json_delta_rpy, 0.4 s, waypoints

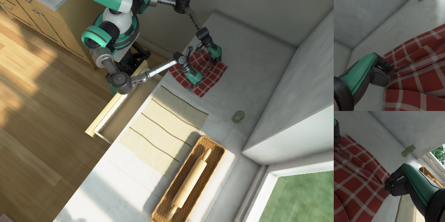R 610 -83 980, 0 0 -100, 100 -2 0, 0, tips 15 37 125, 21 51 126, 4 51 126, -13 47 122, -28 49 109. L 641 144 929, 3 0 -100, -100 -4 -3, 1, tips 16 -41 121, 21 -57 124, 4 -57 124, -13 -56 122, -28 -57 110. Base. Camera 774 -691 2082, -19 31 -93, 88 48 -2

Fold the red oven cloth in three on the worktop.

{"right": {"position": {"x": 0.5, "y": 0.1, "z": -0.3}, "thumb": {"thumb_x": 2.0, "thumb_y": 20.0, "thumb_z": -7.9}, "index": {"index_x": -1.2, "index_y": -10.6, "index_z": -4.0}, "middle": {"middle_x": 0.3, "middle_y": -5.8, "middle_z": -2.8}, "ring": {"ring_x": 0.1, "ring_y": 0.8, "ring_z": -0.1}, "little": {"little_x": 0.1, "little_y": 0.0, "little_z": 0.0}}, "left": {"position": {"x": 0.4, "y": 0.1, "z": 0.6}, "rotation": {"roll": 0.1, "pitch": 0.4, "yaw": 0.0}, "grip": 0.00, "thumb": {"thumb_x": 1.0, "thumb_y": -7.9, "thumb_z": -2.9}, "index": {"index_x": -0.5, "index_y": 5.9, "index_z": -2.0}, "middle": {"middle_x": 0.0, "middle_y": 3.0, "middle_z": -1.0}, "ring": {"ring_x": 0.0, "ring_y": 1.9, "ring_z": 0.0}, "little": {"little_x": 0.1, "little_y": 1.7, "little_z": 0.0}}, "base": {"forward": 0.2, "left": 0.2, "turn_left": 0.0}}
